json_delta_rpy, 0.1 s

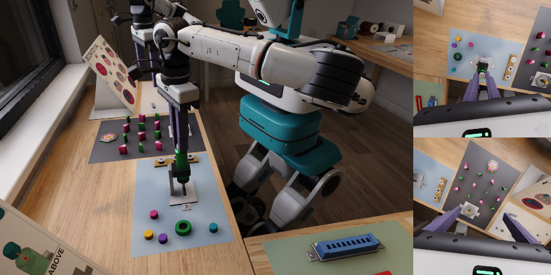R 401 -291 216, 0 0 -100, 0 -100 0, 128. L 464 88 172, 0 0 -100, 0 -100 0, 20. Base. Camera 682 596 541, -42 -73 -54, -86 51 -1

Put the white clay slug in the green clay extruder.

{"left": {"grip": 0.31}}
